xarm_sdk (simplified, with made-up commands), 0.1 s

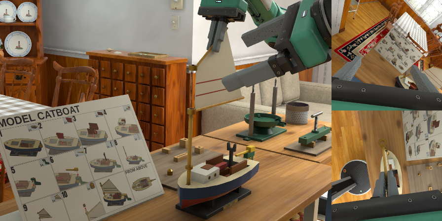R 550 -167 421, 17 30 -94, 87 -48 0, 5. L 466 318 450, 83 -36 -43, -17 -89 42, 110. Camera 450 995 527, 18 -96 -23, -98 -19 2
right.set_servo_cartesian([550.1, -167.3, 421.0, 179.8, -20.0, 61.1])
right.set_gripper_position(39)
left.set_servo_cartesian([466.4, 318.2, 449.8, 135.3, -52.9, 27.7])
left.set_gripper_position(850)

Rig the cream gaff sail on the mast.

right.set_servo_cartesian([550.5, -167.3, 390.9, 179.8, -19.9, 61.0])
right.set_gripper_position(0)
left.set_servo_cartesian([466.2, 318.4, 449.8, 135.2, -52.9, 27.7])
